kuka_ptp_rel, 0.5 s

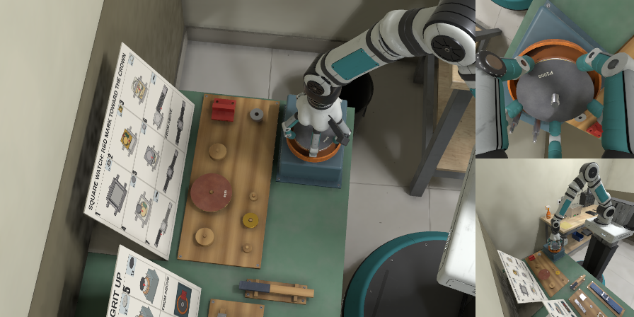R joints 12 34 118 0 27 -8, 504 -97 125, 0 0 -100, 100 -8 0, 92, tips 0 -52 146, 51 -16 146, 32 45 146, -32 44 146, -53 -15 146. Torso joints 830. Base. Camera 349 761 1778, 16 -40 -90, -94 -35 -1

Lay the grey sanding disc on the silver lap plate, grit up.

PTP_REL {A1 0.02, A2 0.44, A3 -0.28, A4 -0.01, A5 -0.13, A6 -0.01}
GRIP(76.3)
SET_middle({middle_x 0.1, middle_y -1.2, middle_z -0.9})
SET_little({little_x 1.1, little_y -2.9, little_z 0.6})
